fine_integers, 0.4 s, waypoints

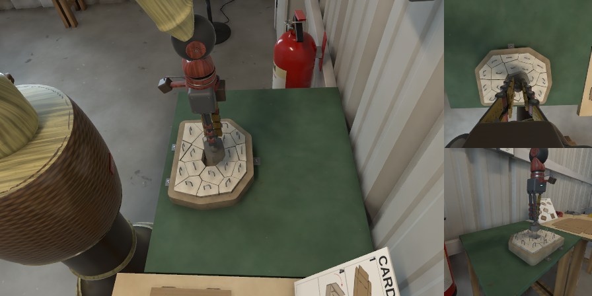R 477 -43 148, 1 -2 -100, -27 -96 1, 18. Base. Camera 436 -567 780, 7 60 -80, 97 -23 -9
47745,-4322,14843,30973,-4301,124,1781,0,0,0

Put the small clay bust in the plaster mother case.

46790,-2665,12580,30329,-8044,-31,0,-1,1,2
